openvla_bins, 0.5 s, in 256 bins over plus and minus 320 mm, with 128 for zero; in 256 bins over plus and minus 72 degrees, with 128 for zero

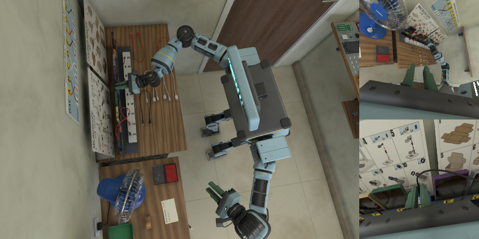R -347 -185 1364, -97 16 16, -12 -96 27, 8. L 126 276 989, -60 -49 63, 27 -87 -42, 22. Base. Camera 1436, 11 -28 -95

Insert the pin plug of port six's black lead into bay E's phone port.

127 130 134 128 128 128 0 128 128 128 128 128 128 51 128 128 128
